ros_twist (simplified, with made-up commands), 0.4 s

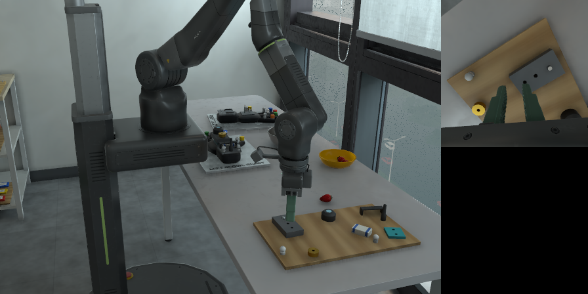R 284 -474 76, 0 0 -100, 44 90 0, 22. Base. Camera -165 -1411 637, 26 90 -35, 96 -28 0

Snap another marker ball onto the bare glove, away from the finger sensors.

twist: {linear: {x: -0.101, y: -0.139, z: -0.033}, angular: {x: 0.00, y: -0.01, z: -0.05}}
gripper: {position: 0.022}
cmd_vel: {linear: {x: 0.000, y: 0.000}, angular: {z: 0.000}}
